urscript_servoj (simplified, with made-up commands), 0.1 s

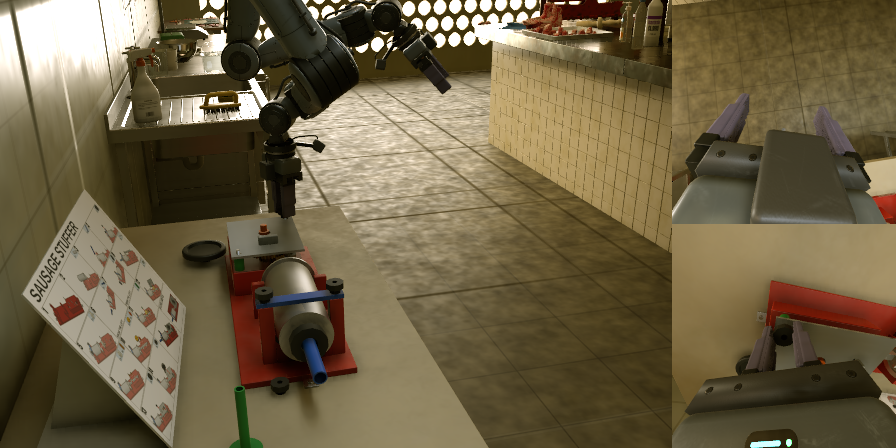R joints 35 8 -110 95 -65 -57 -42, 101 8 121, 0 0 -100, 60 -80 0, 27. L joints -15 6 0 125 -3 -70 3, 466 275 347, 64 6 -77, -3 -99 -10, 94. Torso joints 726. Base. Camera 320 -1405 643, -7 93 -37, 100 6 -4
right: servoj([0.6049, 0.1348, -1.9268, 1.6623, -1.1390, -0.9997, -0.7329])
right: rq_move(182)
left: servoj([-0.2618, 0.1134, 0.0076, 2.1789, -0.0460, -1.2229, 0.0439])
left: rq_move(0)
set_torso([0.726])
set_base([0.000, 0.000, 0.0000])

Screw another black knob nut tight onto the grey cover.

right: servoj([0.4870, 0.1960, -1.7792, 1.6641, -1.1471, -1.0900, -0.4018])
right: rq_move(213)
left: servoj([-0.2621, 0.1149, 0.0070, 2.1779, -0.0445, -1.2215, 0.0440])
set_base([0.000, 0.000, 0.0001])
